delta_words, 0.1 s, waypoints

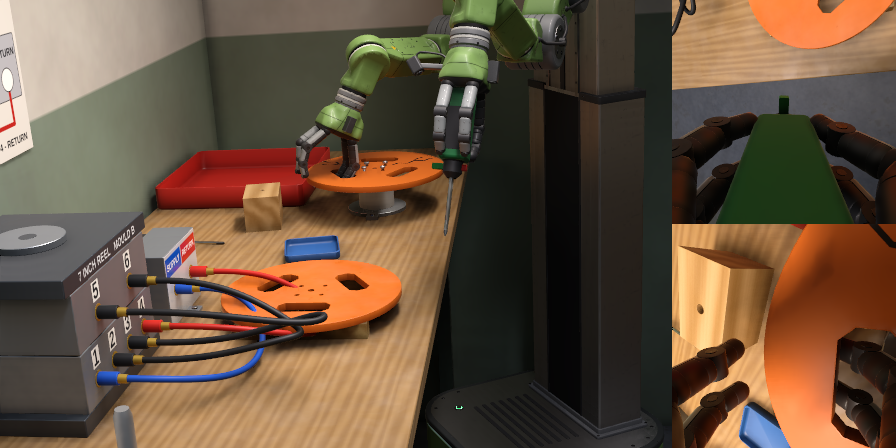R -74 527 2020, -45 87 -17, 82 49 30, 58, tips 18 -36 146, 18 39 147, -18 39 147, -18 -36 147. L 151 366 1499, -20 91 -38, 27 42 87, 35, tips 19 25 146, 18 -26 146, -18 -25 146, -18 24 146. Base. Camera 617, -2 30 95, 100 7 0

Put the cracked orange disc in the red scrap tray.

R right 2 down 5 away 2 tipleft 1 close 6t500507500i500499500m500500499r500508500 L up 1 tipaway 0 close 15t499464482i500549471m500548471r500453472 B500500500
